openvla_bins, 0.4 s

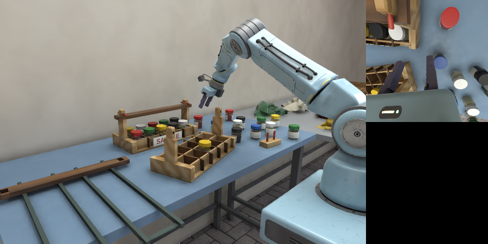R 110 -83 1221, -38 83 41, 53 -17 83, 50. Base. Camera 383, 0 -97 -26

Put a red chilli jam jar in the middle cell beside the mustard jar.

123 128 194 134 174 135 177 128 128 128
